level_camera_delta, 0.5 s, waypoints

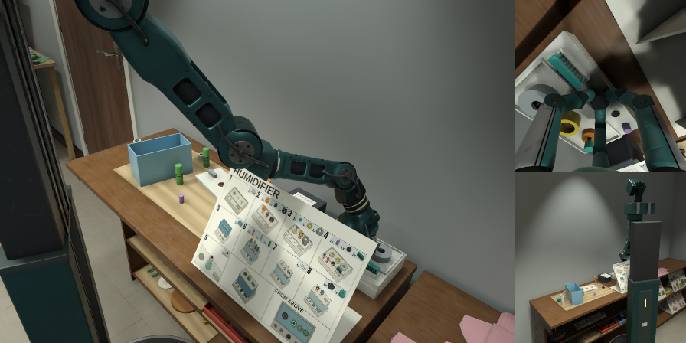R 275 684 712, -2 100 2, -93 -3 36, 22, tips 0 -19 152, 16 9 152, -18 11 152. Base. Camera 752, 3 52 85, 100 -5 0

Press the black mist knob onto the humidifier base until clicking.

R499512500500500500484t500520489i475486484m525484483 B500500500
